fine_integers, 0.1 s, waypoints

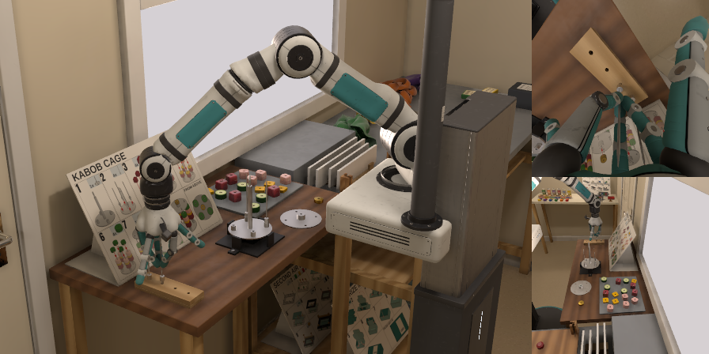R 504 406 945, 0 0 -100, 100 -5 0, 0, tips 0 -7 147, 107 -35 134, 5 6 149, -6 8 147, -108 -35 134. Base. Camera -640 1687 1918, 50 -76 -41, -84 -55 0
50356,40605,94464,-22744,-21610,15,7,0,-681,14692,10705,-3458,13445,476,553,14872,-625,779,14744,-10754,-3464,13408,0,0,0

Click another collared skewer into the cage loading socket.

50277,40392,99647,-22747,-21607,15,0,0,-455,14575,11000,-3554,13166,304,345,14713,-484,588,14554,-11020,-3584,13066,-27,7,0
